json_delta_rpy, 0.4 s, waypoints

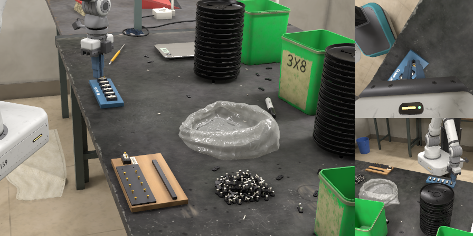R 198 446 804, 0 -1 -100, 21 98 -1, 9. Camera 919 -1003 1385, -27 87 -42, 95 31 3

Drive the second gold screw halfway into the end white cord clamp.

{"arm": {"position": {"x": 1.1, "y": -5.6, "z": 1.4}, "rotation": {"roll": 0.0, "pitch": 0.0, "yaw": 50.4}}}
